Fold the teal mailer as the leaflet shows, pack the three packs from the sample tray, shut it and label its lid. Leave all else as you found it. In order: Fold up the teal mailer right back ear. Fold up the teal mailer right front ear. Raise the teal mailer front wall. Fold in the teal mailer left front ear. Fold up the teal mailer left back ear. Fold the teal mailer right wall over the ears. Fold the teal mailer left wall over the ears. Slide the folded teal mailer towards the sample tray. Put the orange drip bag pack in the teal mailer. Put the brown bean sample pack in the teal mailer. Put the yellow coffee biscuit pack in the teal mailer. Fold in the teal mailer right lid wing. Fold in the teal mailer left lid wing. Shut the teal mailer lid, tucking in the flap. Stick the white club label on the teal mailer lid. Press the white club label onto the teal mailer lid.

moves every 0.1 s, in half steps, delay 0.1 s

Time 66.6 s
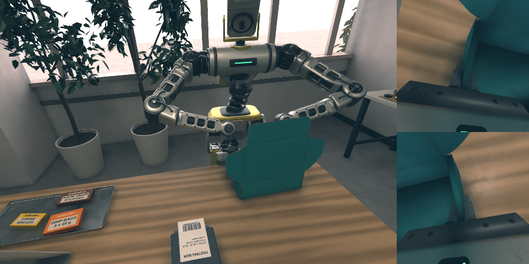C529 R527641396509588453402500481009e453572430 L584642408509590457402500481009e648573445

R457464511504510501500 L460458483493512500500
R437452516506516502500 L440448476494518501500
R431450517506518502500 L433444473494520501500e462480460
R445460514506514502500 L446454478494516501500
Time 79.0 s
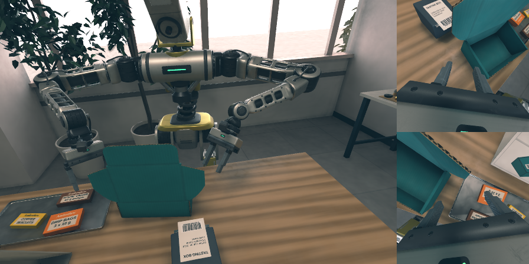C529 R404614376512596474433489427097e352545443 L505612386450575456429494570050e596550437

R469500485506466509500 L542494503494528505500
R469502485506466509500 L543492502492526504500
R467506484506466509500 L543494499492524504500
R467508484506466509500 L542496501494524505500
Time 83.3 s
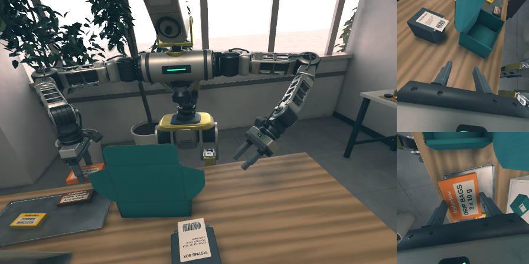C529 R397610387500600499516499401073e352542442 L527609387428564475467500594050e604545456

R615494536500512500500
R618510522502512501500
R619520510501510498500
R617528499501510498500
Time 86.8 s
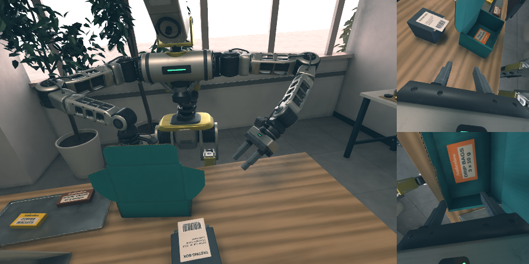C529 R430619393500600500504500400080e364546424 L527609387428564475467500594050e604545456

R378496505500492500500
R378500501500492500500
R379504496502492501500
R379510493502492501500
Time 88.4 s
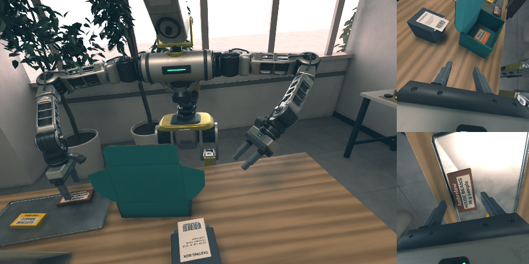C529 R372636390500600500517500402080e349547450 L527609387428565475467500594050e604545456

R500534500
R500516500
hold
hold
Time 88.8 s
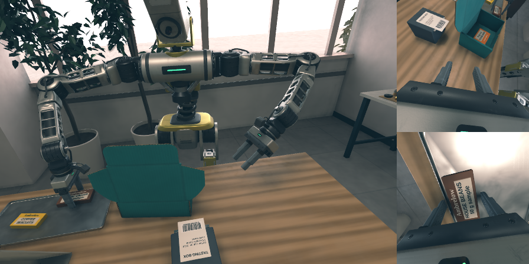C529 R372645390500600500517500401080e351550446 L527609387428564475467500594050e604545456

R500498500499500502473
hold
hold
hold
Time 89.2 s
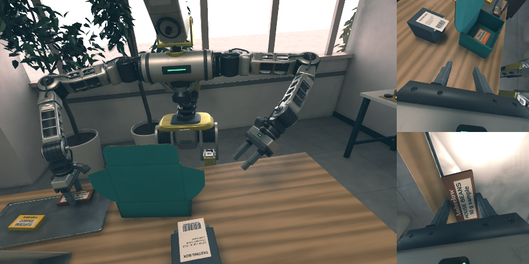C529 R372645390500600500516500401059e351550447 L527609387428564475467500594050e604545456

hold
hold
R501500498500498500504
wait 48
R500500500500500500500
R500490500
R500472500
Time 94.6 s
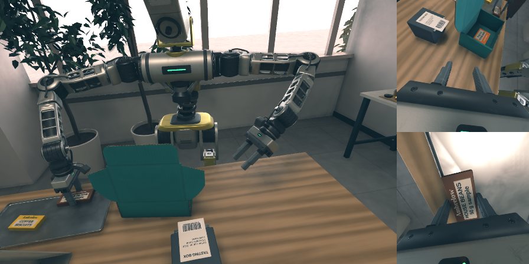C529 R372644390500600500517500401059e350550447 L527609387428565475467500594050e604545456

R508446499
R527418500
R553410502
R583424501501504498490e503480485
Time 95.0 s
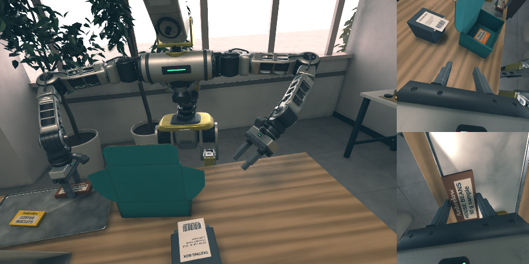C529 R378629390500600500516500401057e349546450 L527609387428564475467500594050e604545456

R603444501501506498495e511482464
R610456501500508500500
R612464502500508500500
R615472502500508500500
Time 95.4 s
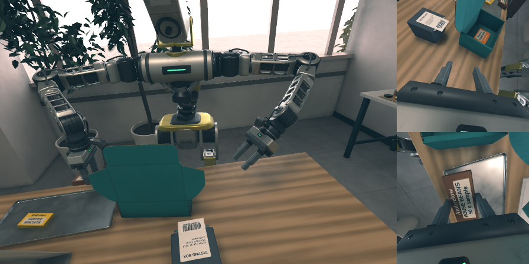C529 R399619390500600500511500401057e351544443 L527609387428565475467500594050e604545456

R616480503501508498500
R619490503501508498500
R618498502500508500500e564502418
R618506502500508500500
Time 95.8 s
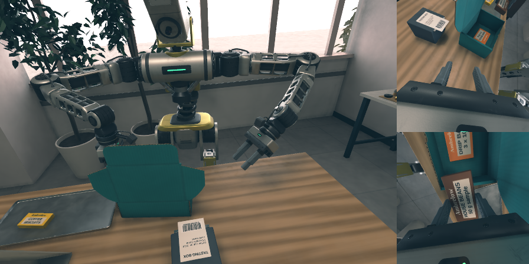C529 R427616391499600500505500400057e365544423 L527609387428565475467500594050e604545456

R618516502498508499500
R616526503500508497500
R592524503501506498500
R547512500
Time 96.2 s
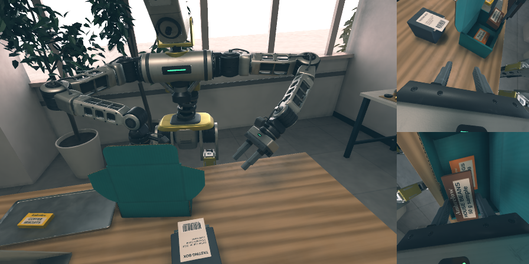C529 R451620392500600501499501400057e383549409 L527609387428565475467500594050e604545456

hold
R498498499498500499500
hold
R500500500
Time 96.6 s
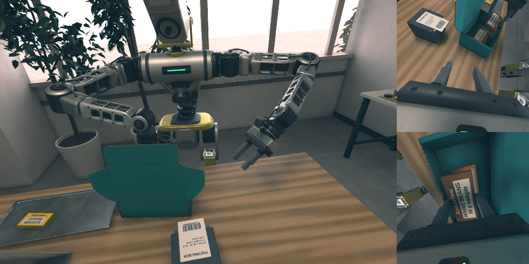C529 R453620391500600500499500400057e384549408 L527609387428564475467500594050e604545456

R504520495
R511558485
R513582482
R508578486
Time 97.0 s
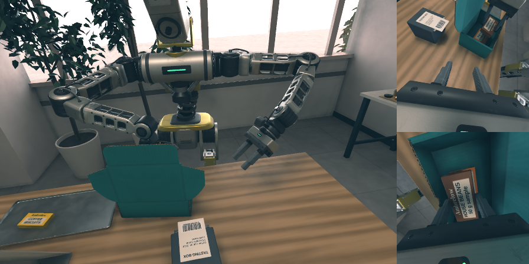C529 R454629389500600500499500400057e386552407 L527609387428565475467500594050e604545456

R503558492
R501536498
R502518501
R500508500
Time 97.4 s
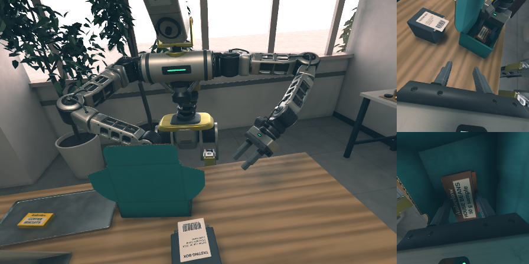C529 R455639388500600500499500400058e390559407 L527609387428564475467500594050e604545456

R498506499500500500515
hold
hold
hold
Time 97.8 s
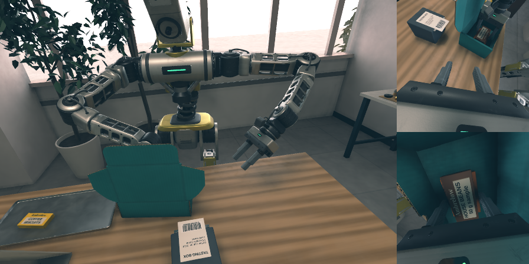C529 R455640388500600501499501400072e390560407 L527609387428564475467500594050e604545456

hold
hold
R500462503e492472497
R498426506
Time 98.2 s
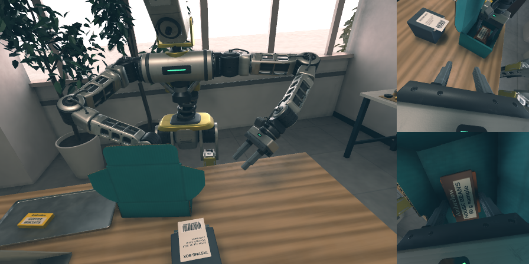C529 R455637388500600500499500400072e390558407 L527609387428564475467500594050e604545456

R486414509
R467422515
R430440518500502503500
R396458521500502507500
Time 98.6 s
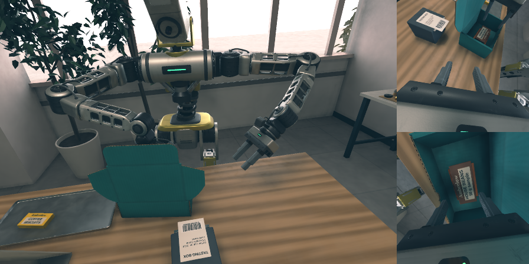C529 R447620391499600500498500400072e380548411 L527609387428564475467500594050e604545456

R379470516500500510500
R377476509502500511500
R376482501502500511500
R375486491500500510500e441480571
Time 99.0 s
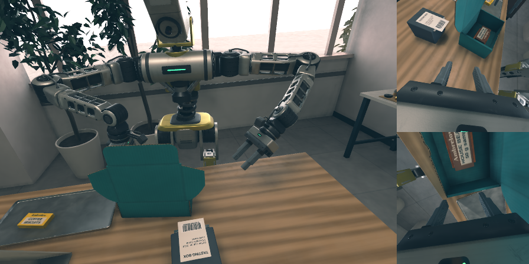C529 R420615393492600500498500400072e362544426 L527609387428564475467500594050e604545456

R376492484500502510500
R377498475502502511500
R378504468502500511500
R379508462500500510500
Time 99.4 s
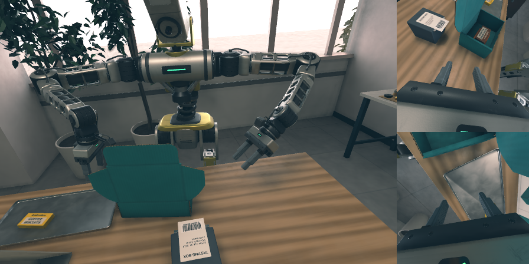C529 R397614389486599500497500400072e355542436 L527609387428564475467500594050e604545456

R384512455501502508500
R388516450501502508500
R391520443499500509500e505498486
R394524438499500509500e514504473
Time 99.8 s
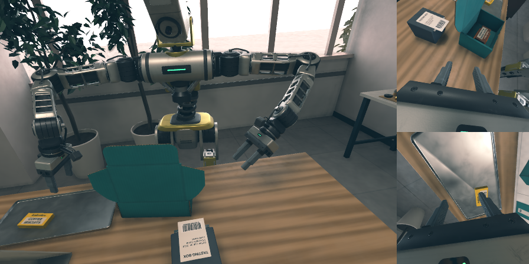C529 R368618377480598501497501400072e353542440 L527609387428564475467500594050e604545456

R398526433499500509500e521512461
R407528437499500509500
R445518460
R483506485
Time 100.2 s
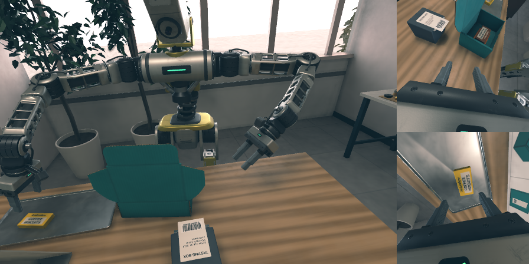C529 R350623366475597501496501400072e357545433 L527609387428565475467500594050e604545456

hold
hold
hold
R501500498
R506522499501502496500
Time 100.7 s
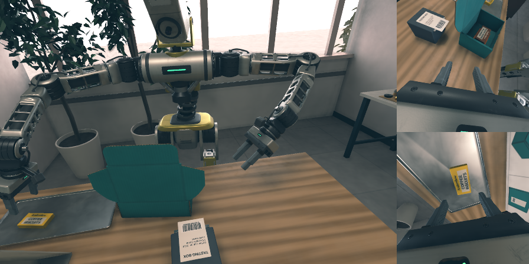C529 R350623365474597501496500400072e357545433 L527609387428564475467500594050e604545456

R514560498501504486500
R511584498499504484500
R499582502499502492500
R492564501
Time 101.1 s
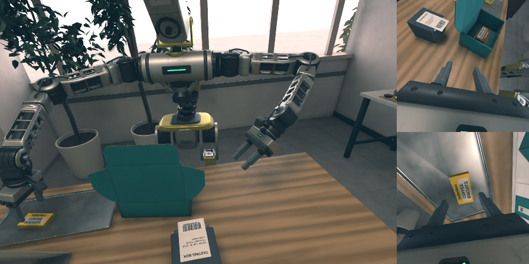C529 R351636365482598501494500400072e360552429 L527609387428565475467500594050e604545456

R493544500
R497524500
R499510502
hold
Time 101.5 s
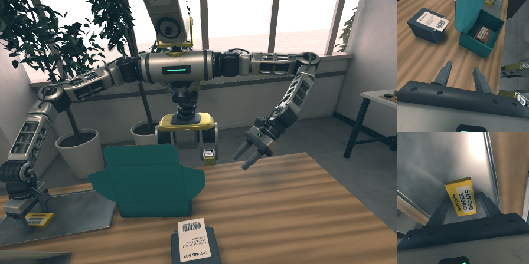C529 R350644365483598501494500400072e362556428 L527609387428564475467500594050e604545456

hold
R500498500500500500473
hold
hold
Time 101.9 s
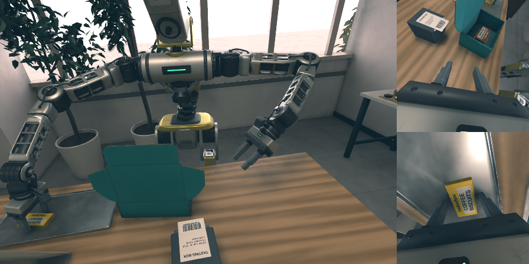C529 R350644365483598501494500400050e362555428 L527609387428564475467500594050e604545456

hold
hold
R500500500500500500496
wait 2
R500482500
R503458500
R518428503
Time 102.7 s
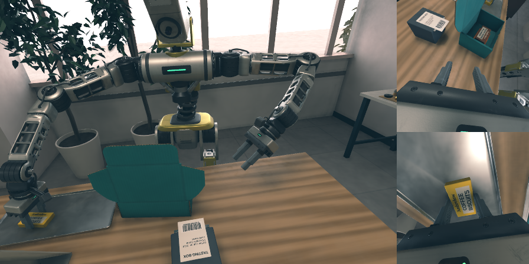C529 R350641365482598501494500400049e361553429 L527609387428564475467500594050e604545456

R539410514
R564416534
R583434553e473466540
R594446561e477468538
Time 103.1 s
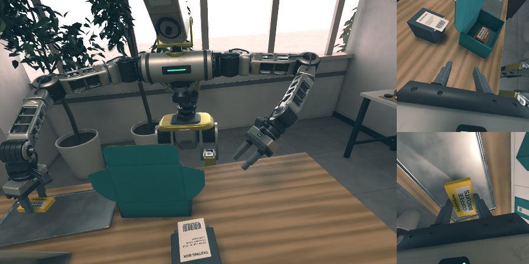C529 R361624370482598500494499400049e354545437 L527609387428564475467500594050e604545456

R598452562501498498500
R604458558
R609462554
R614468548
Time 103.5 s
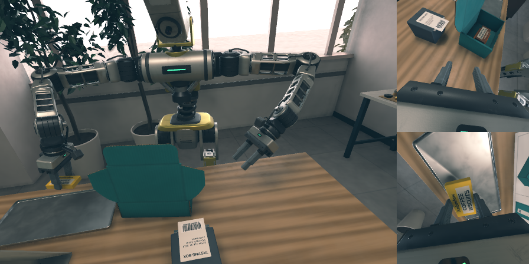C529 R382614383483598500495499400049e353541441 L527609387428564475467500594050e604545456

R617476543503498500500
R622486537
R624494531500498500500e551494426
R624504521e562496419
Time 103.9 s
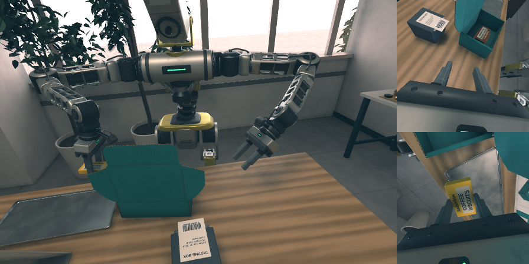C529 R408609392482598501496500400049e360540428 L527609387428565475467500594050e604545456

R623512511501498498500e577506415
R624524503e590516420
R620534495
R618542487498498499500
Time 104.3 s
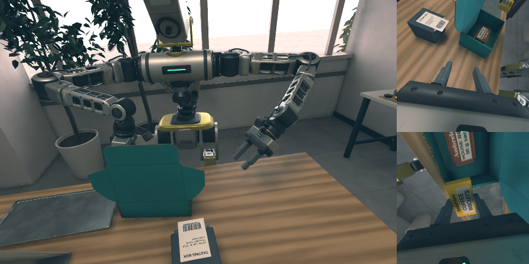C529 R434613394482598501497500400049e379543411 L527609387428565475467500594050e604545456

R607544482
R565528488
R521510495
R500500497
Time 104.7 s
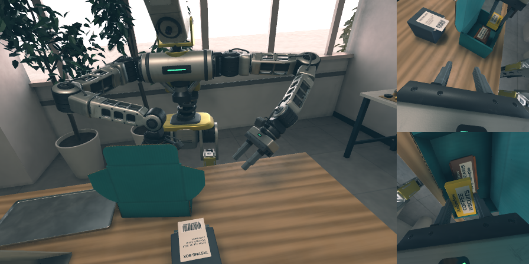C529 R453620392482598500498500400049e393548404 L528609387428564475467500594050e604545456

hold
hold
R500500500
R504518495
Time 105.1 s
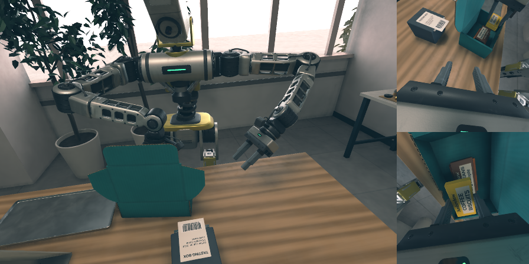C529 R453620392483598500498500400049e393548404 L527609387428564475467500594050e604545456

R512548484
R514562481
R508556486
R503540492
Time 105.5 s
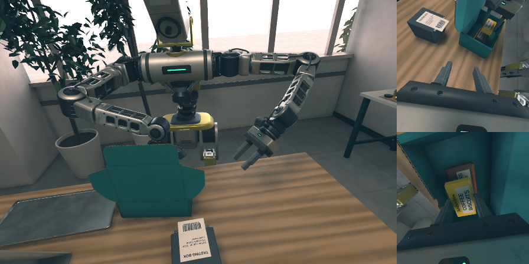C529 R455630389482598500498500400049e398554403 L527609387428565475467500594050e604545456

R501528498
R500516500
R500506500
R500500500500500500515
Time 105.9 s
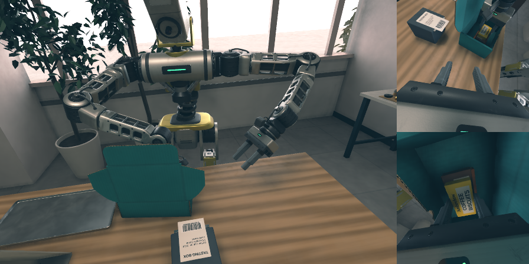C529 R455635388483598500498500400049e398556403 L527609387428564475467500594050e604545456

hold
hold
hold
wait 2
R500472503 L464466499500504497494
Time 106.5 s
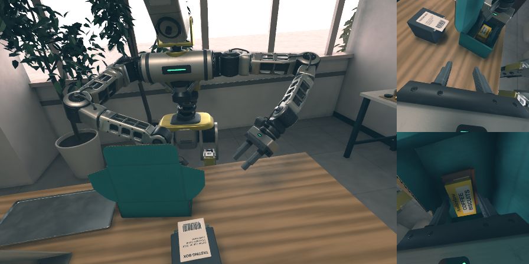C529 R455635388483598500498500400064e398556403 L527609387428564475467500594050e604545456

R498444506 L428430494501506496500
R485438511 L411416492501508496500
R467446515500500497486 L411420492502508494500
R437462519496506482500 L413422491502508494500
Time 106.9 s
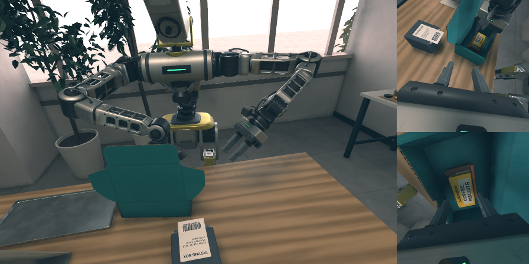C529 R453624390483599500498499400064e392550405 L513595386429567479471500596044e601542446

R410478518492512467500 L411424490501508496500
R399486516489516457500 L409426489502508494500
R400484511489516455500e356488643 L412430485502508494500
R403480501486518451500 L411434482502508494500
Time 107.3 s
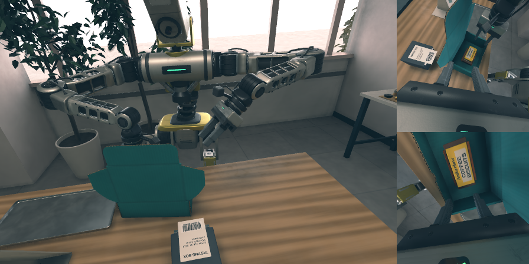C529 R434619393508599493489494401050e361547428 L493578383431571484477500597044e591534428

R405478491486520448500 L410438481502510494500
R412478478486520445500 L412448478502510494500
R421474465486520445500 L417458474502510494500
R431472452483520445500 L421466472503512492500
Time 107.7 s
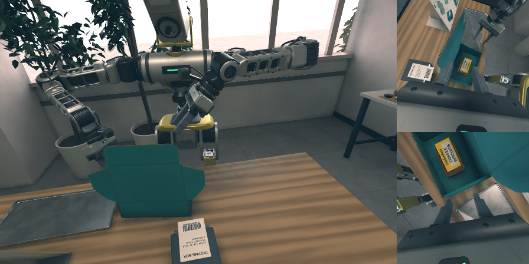C529 R414614390545587480471492405050e347545458 L474566379434574490485499599044e574526413

R443472439483520445500 L424478469501512491500
R452470430484520447500 L424486465501512491500
R464466414484520444500e507530480 L424506455503514490500
R474464397480522439500e512548459 L422530444503516490500
